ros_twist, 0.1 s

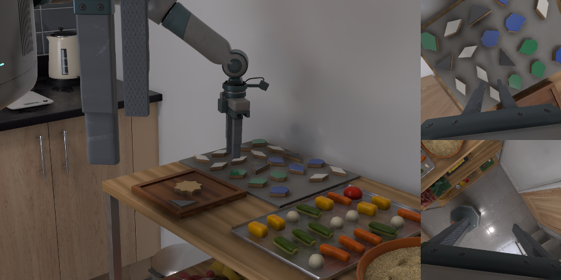R 404 -445 1332, 0 0 -100, 0 -100 0, 128. L 472 668 915, 0 -1 -100, 37 -93 1, 37. Base. Camera 521 -952 1487, -7 95 -32, 100 7 1

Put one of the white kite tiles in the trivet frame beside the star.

right_twist: {linear: {x: 0.004, y: 0.002, z: 0.000}, angular: {x: 0.00, y: 0.00, z: 0.00}}
right_gripper: {position: 0.128}
left_twist: {linear: {x: 0.020, y: 0.056, z: -0.008}, angular: {x: -0.01, y: 0.00, z: 0.09}}
left_gripper: {position: 0.037}
cmd_vel: {linear: {x: 0.000, y: 0.000}, angular: {z: 0.00}}
